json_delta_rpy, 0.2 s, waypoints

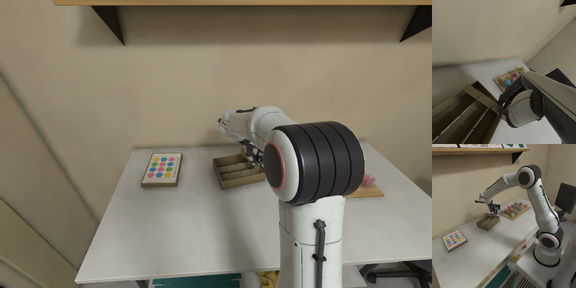R 670 -63 110, 1 -6 -100, 42 -91 6, 0, tips 21 56 176, 33 76 178, 8 75 177, -15 61 79, -31 60 72. Base. Camera 29 152 699, 80 -4 -60, -5 -100 0

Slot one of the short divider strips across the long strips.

{"arm": {"position": {"x": 0.1, "y": 2.0, "z": -10.0}, "rotation": {"roll": -1.6, "pitch": -1.3, "yaw": 0.8}, "grip": 0.01, "thumb": {"thumb_x": 1.3, "thumb_y": 8.3, "thumb_z": -2.2}, "index": {"index_x": -0.7, "index_y": -3.5, "index_z": -1.6}, "middle": {"middle_x": 0.3, "middle_y": -4.6, "middle_z": -2.0}, "ring": {"ring_x": 0.5, "ring_y": -0.3, "ring_z": 0.0}, "little": {"little_x": 1.1, "little_y": -1.0, "little_z": 0.7}}, "base": {"forward": -0.2, "left": -0.2, "turn_left": 0.0}}
